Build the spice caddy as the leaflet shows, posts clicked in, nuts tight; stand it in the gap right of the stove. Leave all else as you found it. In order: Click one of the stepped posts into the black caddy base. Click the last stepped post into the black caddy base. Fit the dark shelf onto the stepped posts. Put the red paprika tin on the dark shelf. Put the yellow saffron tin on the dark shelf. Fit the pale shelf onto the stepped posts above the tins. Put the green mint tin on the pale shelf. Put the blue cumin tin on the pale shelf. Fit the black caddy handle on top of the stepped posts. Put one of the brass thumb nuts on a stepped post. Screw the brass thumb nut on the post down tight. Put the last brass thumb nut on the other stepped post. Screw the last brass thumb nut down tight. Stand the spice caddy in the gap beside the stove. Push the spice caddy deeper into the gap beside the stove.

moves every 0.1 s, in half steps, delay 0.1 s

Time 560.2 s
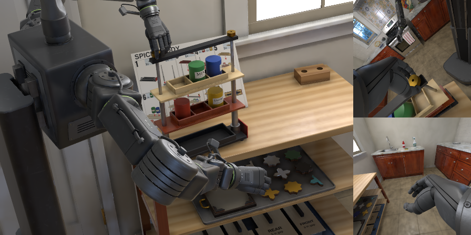C532 R527737547509571570599500487024t513521604i518558606m503558605r489558603l477560591e480663462 L463707679500600500455500589026t513480604i518441606m503443605r489449602l477447592e382653696

L498498498500378498500t500505500i499495500m500494500r500493500l500493500
L498498496500374498500i500495499m500494499r500489500l500489500
L497496494500372498500m500496500r500490500
L500496496500372496500i501499499
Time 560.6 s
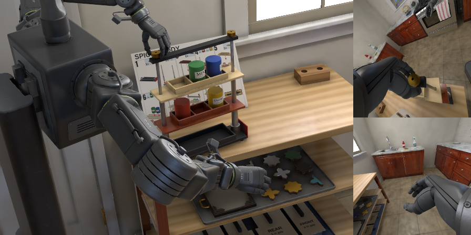C532 R527736547509571570599500487024t513521604i518558606m503558605r489558603l477560591e480663462 L463707679498600501409498542035t513484604i517436606m503437605r489442602l477439592e370654694

L502496498500370496500i500501500l500498500
L504494500502372496500
L502494500502380496500
L502496500502398496500
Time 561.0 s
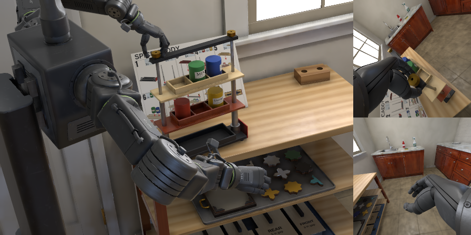C532 R527736547509571570599500487024t513521604i518558606m503558605r489558603l477560591e480663462 L463707679498600499404498471037t513485604i517435605m503436605r489436602l477434592e369654694

L500496502502430496500e553474507
hold
hold
hold
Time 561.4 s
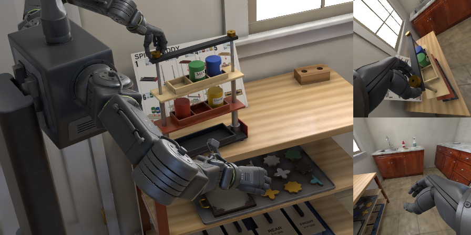C532 R527737547509571570599500487024t513521604i518558606m503558605r489558603l477560591e480663462 L464706679500600499427500431037t513485604i517436605m503436605r489435602l477434592e378650695

hold
hold
Lt500495500i500504500m501505500r500505500l500504500
hold
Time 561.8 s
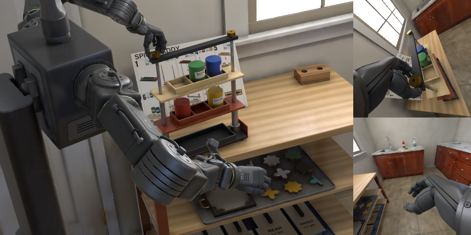C532 R527736547509571570599500487024t513521604i518558606m503558605r489558603l477560591e480663462 L463706679500600500428500430037t513485604i517436605m503436605r489436602l477434592e378650695

L498500498i500504500m500505500r500505500l500504500
Lt500497500i500504500m500505500r500505500l500504500
Lt500502500i500504500m500504500l500505500
Lt500501500i501500500m500501500r500504500l500505500
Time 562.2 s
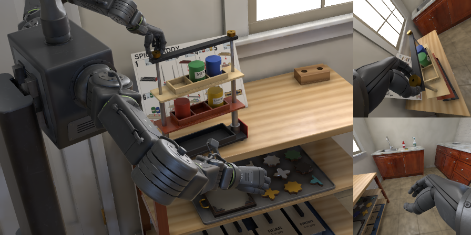C532 R527737547509571570599500487024t513521604i518558606m503558605r489558603l477560591e480663462 L463706679500600500428500430027t513481604i517441605m503442606r489443602l477439592e378650695

Lt501492499i500503499m500502499r500503500l500504500
Lt501482496i500508498m500504498
Lt502477493i500511497m500506498
Lm500506498
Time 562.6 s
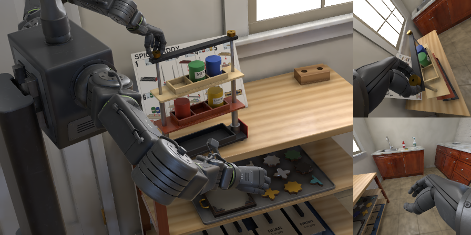C532 R527737547509571570599500487024t513521604i518558606m503558605r489558603l477560591e480663462 L463707679500600500428500430023t513479604i518442605m503443605r489446602l477444592e378650695

L498498500500506500500t501479493i499513496m501508497r500502500l500502500
L498500500500520500500t501483495i499511497m501507498
L498500500500540500500t500486496i499509498m501506498l500502500
L498500500500562500500
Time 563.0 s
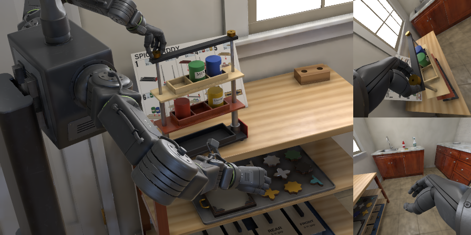C532 R527737547509571570599500487024t513521604i518558606m503558605r489558603l477560591e480663462 L463707679500600500424500435023t513478604i518442605m503444605r489448602l477446592e377650695

L498500500500582500500
L498500500500602500500
L498500500500616498500t501483495i500511497
L498500500500622498500t501481494i500512497m500507498
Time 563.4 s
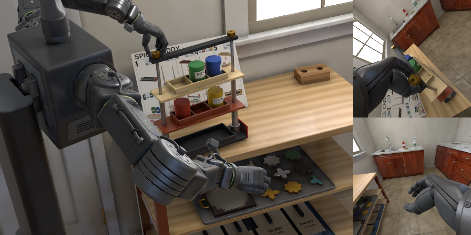C532 R527737547509571570599500487024t513521604i518558606m503558605r489558603l477560591e480663462 L463707679498600500401498486023t513478604i518442605m504443605r489448602l477447592e368655693

L498500500500624496500t501479493i499513496m500508497
L498500500500624498500e535486509
L498498500498626498500
L498498500498628498500m501508498
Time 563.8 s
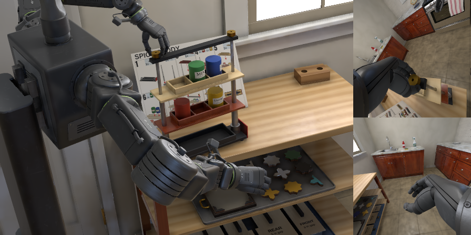C532 R527737547509571570599500487024t513521604i518558606m503558605r489558603l477560591e480663462 L463707679499600501411498546022t513478604i517442605m503443605r489448602l477447592e370655694

L498498498498622498500
L498498498498610498500
L498500498498584500500e569486505
L498500496498552500500
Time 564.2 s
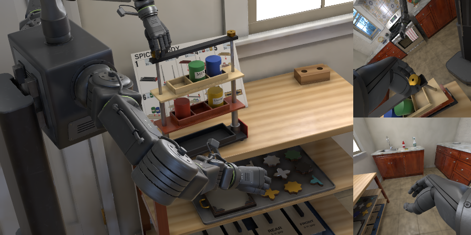C532 R527737547509571570599500487024t513521604i518558606m503558605r489558603l477560591e480664462 L463707679500600501458499591022t513478604i517442605m503443605r489448602l477447592e382653696

hold
hold
hold
Lt500480494i500513497
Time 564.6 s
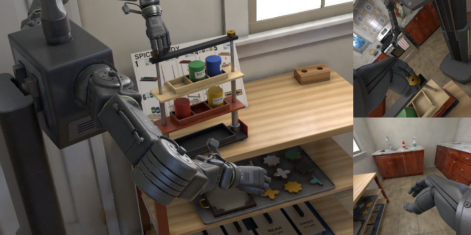C532 R527736547509571570599500487024t513521604i518558606m503558605r489558603l477560591e480664462 L463707679501600500473500596022t513478604i517442605m503443605r489448602l477447592e387652696

Lt500485496i500510498m500506498
L498498498500492500500t500495499i500503499m500502499
L498498498500482500500t501500500i499499500m500499500r500499500l500499500
L498500500500458500500t501501500i499498500m500498500r500498500l500498500
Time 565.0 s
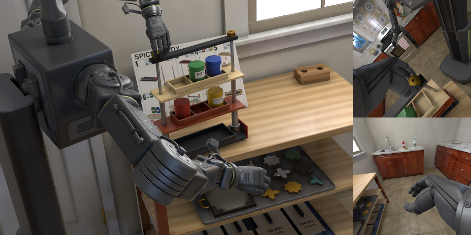C532 R527737547509571570599500487024t513521604i518558606m503558605r489558603l477560591e480664462 L464707679500600500471500596024t512479604i518442605m503443605r489448602l477447592e387652696

L496500500500432500500t501501500i500498500m500498500r500497500l500497500
L496500500500406500500t501502500i500498500m500498500r500497500l500497500
L496498498500388500500t500506500i500494500m500494500r500493500l500493500
L498498498500378500500t500505500i500494500r500490500l500490500
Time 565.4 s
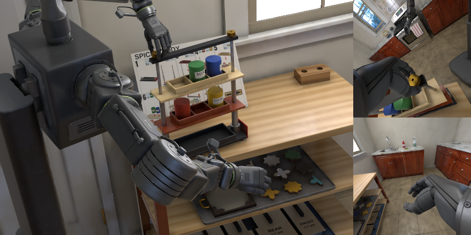C532 R527737547509571570599500487024t513521604i518558606m503558605r489558603l477560591e480664462 L463707679499600501436499577029t513481604i518439605m503440606r489445602l477443592e379653696

L500496496500372498500i500496500
L500496496500372496500t500501500i500499500
L502496496500372496500i500502500
L502496498500372496500
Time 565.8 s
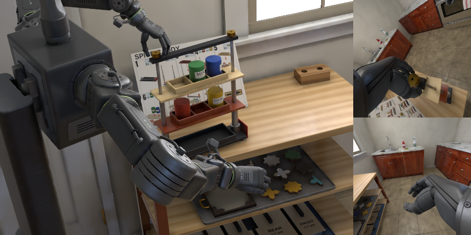C532 R527736547509571570599500487024t513521604i518558606m503558605r489558603l477560591e480664462 L463707679498600501401498516038t513485604i518434605m503436605r489435602l477434592e368655693

L502496500500372496500
L502496500502380496500
L500496500502396496500e567464511
L500496502502430498500
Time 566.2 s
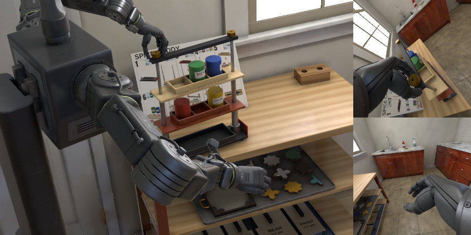C532 R527737547509571570599500487024t513521604i518558606m503558605r489558603l477560591e480664462 L463707679499600499414498448037t513486604i518436605m503436605r489435602l477434592e372654694

hold
L496498500502486500500
hold
hold
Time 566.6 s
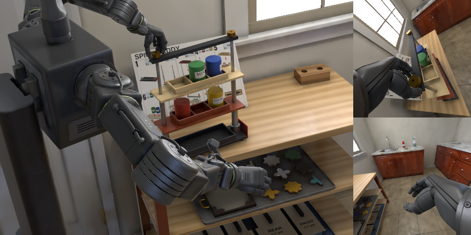C532 R527737547509571570599500487024t513521604i518558606m503558605r489558603l477560591e480663462 L464707679500600500428500430037t513486604i518436605m503436605r489435602l477434592e378650695

hold
Lt500495500i500505500m500505500r500505500l500504500
hold
Li500505500m500506500r500506500l500504500
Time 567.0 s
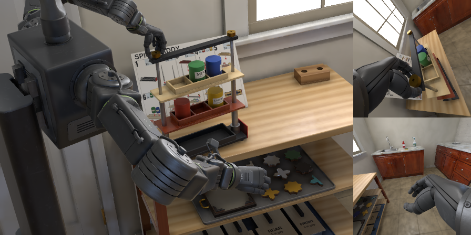C532 R527737547509571570599500487024t513521604i518558606m503558605r489558603l477560591e480663462 L463707679500600500429500430032t513483604i518438605m503438606r489438602l477436592e378650695

Lt500496500i500505500m500505500r500505500l500504500
Ll500504500
Lt499500500i500501500m500501500r500503500l500505500
Lt500492498i500505499m500502499r500504500l500506500
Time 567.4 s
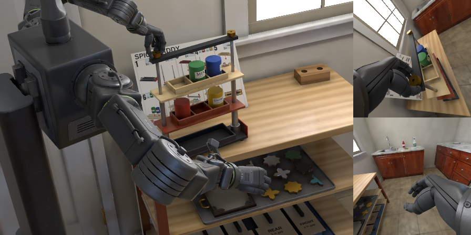C532 R527737547509571570599500487024t513521604i518558606m503558605r489558603l477560591e480663462 L463707679500600500429500430026t513481605i518442606m503443606r489443602l477441592e378650695

Lt501482495i500509497m500505498
Lt502477492i499512496m501506497
Lt502478493
L498498500500508500500i499514496m501507498r500502500l500501500
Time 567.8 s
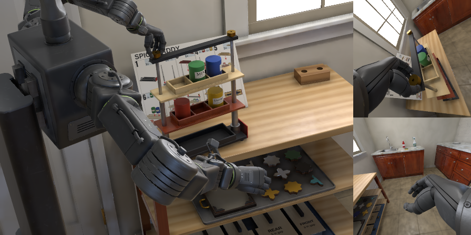C532 R527737547509571570599500487024t513521604i518558606m503558605r489558603l477560591e480663462 L463707679500600500429500430022t513478604i518442605m503444605r489447602l477446592e378650695

L498498500500520500500
L498500500500540500500
L498500500500560500500t501478493
L498500500500582500500
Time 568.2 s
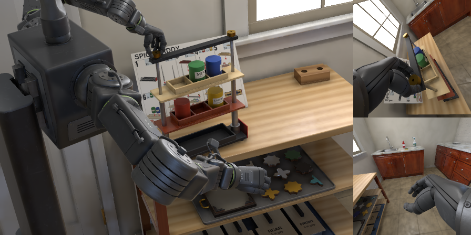C532 R527737547509571570599500487024t513521604i518558606m503558605r489558603l477560591e480663462 L463707679499600500419500441022t514478604i518443605m503444605r489449602l477447592e376651695

L498500500500602500500
L498500498498616498500t501480494i500512497
L498500498498622498500t501482494e483502496
L498500500500624496500t501483495
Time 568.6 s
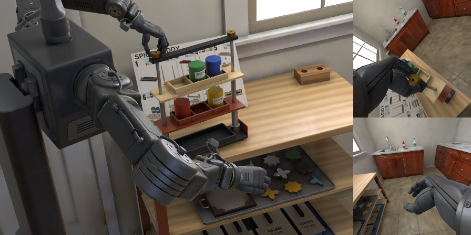C532 R527737547509571570599500487024t513521604i518558606m503558605r489558603l477560591e480663462 L463707679498600500400498495022t513478604i518442605m503443605r489449602l477447592e368655693

L498498500500626496500t501484495i499512497m500507498
L498500498500626498500i499511497
L498500498498628498500t501485496m500506498
L498500498498622500500
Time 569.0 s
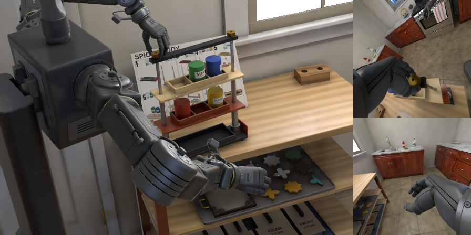C532 R527737547509571570599500487024t513521604i518558606m503558605r489558603l477560591e480664462 L463707679499600502421498561022t513478604i518442605m503443605r489449602l477447592e372654694

L498498498496610500500t501486496e585484510
L498498496498584500500
L498498496498550500500
Lt501483495i499512497m501506498
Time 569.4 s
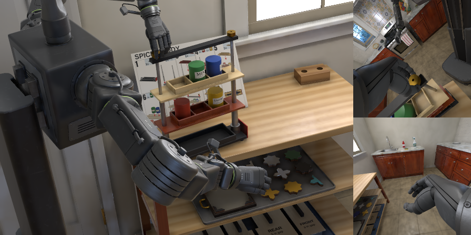C532 R527737547509571570599500487024t513521604i518558606m503558605r489558603l477560591e480664462 L464707679500600500467500595022t514478604i518442605m503444605r489449602l477447592e385652696

L496500496500508500500
L496500498t500482494
hold
hold
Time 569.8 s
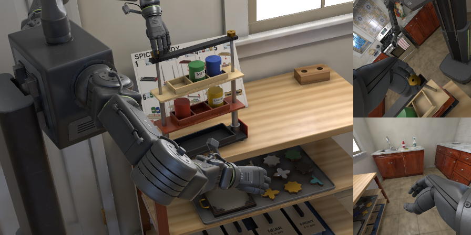C532 R527736547509571570599500487024t513521604i518558606m503558605r489558603l477560591e480664462 L463707679500600500473500596022t513478604i518443605m503444605r489449602l477447592e387652696

L496498498500492500500t501487497i500508498m500505499
L496498498500482500500t500495499i500503499m500502499
L496498500500458500500t500501500i500499500m500499500r500499500l500499500
L496500500500434500500t501501500i500499500m500499500r500498500l500498500
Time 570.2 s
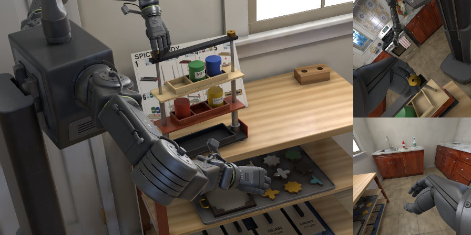C532 R527737547509571570599500487024t513521604i518558606m503558605r489558603l477560591e480664462 L463707679500600500467500595024t512479604i518442605m503443605r489449602l477447592e386652696

L496500500500406500500t501502500i500498500m500498500r500497500l500497500
L498500500500388500500t501502500i500498500m500498500r500497500l500497500e420508488
L498498500500376498500t500505500i499495500m500494500r500493500l500493500
L500498498500372498500t500505500i499494500m501494499r500489500l500490500
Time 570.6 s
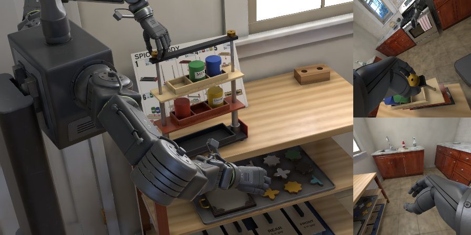C532 R527736547509571570599500487024t513521604i518558606m503558605r489558603l477560591e480664462 L463707679498600501424498565029t513481604i518439605m503440606r489445602l477443592e376654695

L500496496500372496500m501496499
L500496496500372496500i500499500m500499500
L502496496500372496500i500502500
L502496498502372496500
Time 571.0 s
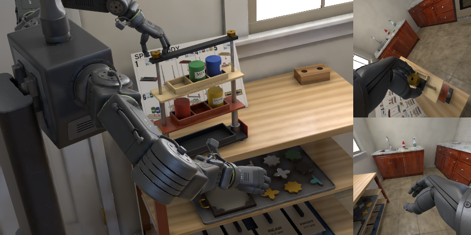C532 R527736547509571570599500487024t513521604i518558606m503558605r489558603l477560591e480663462 L463707679498600500400498497038t512486604i517434605m503435605r489435602l477434592e367655693

L502496500502382496500
L502494502502398496500
L500496502502430496500e555474507
hold
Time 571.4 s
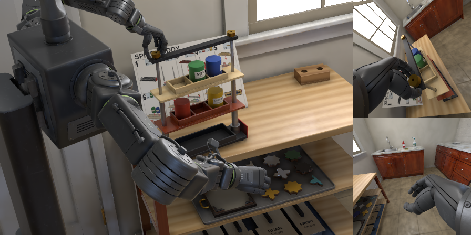C532 R527737547509571570599500487024t513521604i518558606m503558605r489558603l477560591e480663462 L463707679499600499421499438037t513486604i517436605m503435605r489435602l477434592e374652695

hold
hold
hold
hold
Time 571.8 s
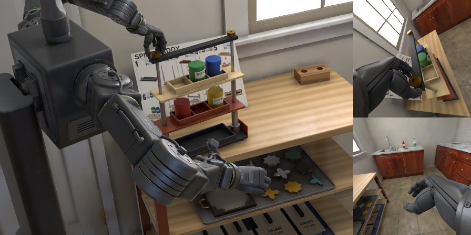C532 R527736547509571570599500487024t513521604i518558606m503558605r489558603l477560591e480663462 L463707679500600500429500430037t513486604i517436605m503435605r489435602l477434592e378650695

Lt500495500i500505500m500505500r500505500l499504500
hold
L498498498i500505500m500506500r500506500l500504500
Lt500496500i500505500m500506500r500505500l500505500
hold
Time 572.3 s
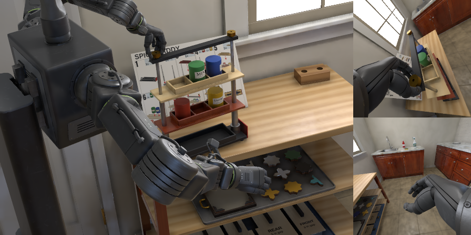C532 R527737547509571570599500487024t513521604i518558606m503558605r489558603l477560591e480663462 L463707679500600500428500430028t513482604i517441605m503440605r489440602l477438592e378650695

Lt500499501i500501500
Lt501493499i500506499m500502499r500505500l500506500
Lt501483495i500510497m500504498
hold
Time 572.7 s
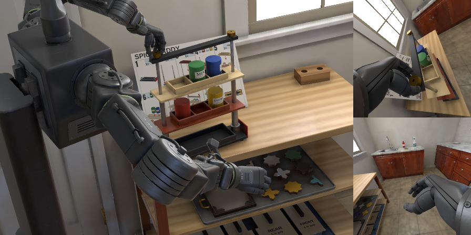C532 R527737547509571570599500487024t513521604i518558606m503558605r489558603l477560591e480663462 L463707679500600500428500430024t513480605i518442606m503444606r489446602l477445592e378650695

Lt501483495i499512497m501506498r500502500
L498498500500506500500r500503500l500502500
L498500500500520500500i499513497
L498500498500540500500
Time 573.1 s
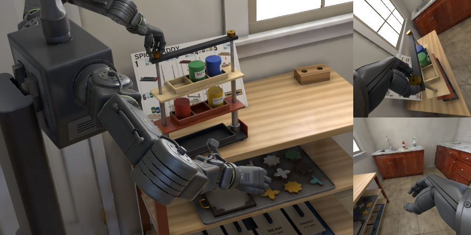C532 R527737547509571570599500487024t513521604i518558606m503558605r489558603l477560591e480663462 L463707679500600500427500431023t513479604i517443606m503444605r489449602l477448592e378650695

L498500498500560500500t501485496i500511497m500505499
L498500498500582500500t501487497i500510497
L498500498500602500500
L498500498500616500500
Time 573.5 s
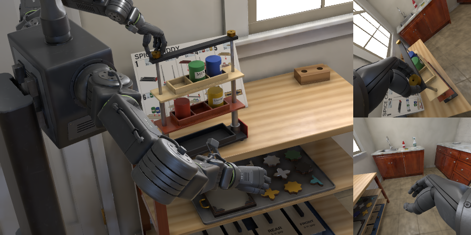C532 R527736547509571570599500487024t513521604i518558606m503558605r489558603l477560591e480663462 L463707679499600500408499462023t512479604i518442606m503444605r489451602l477449592e372653694

L498500498500622498500
L498500498498624498500
L498500498498626498500e535486509
L498498498498626498500
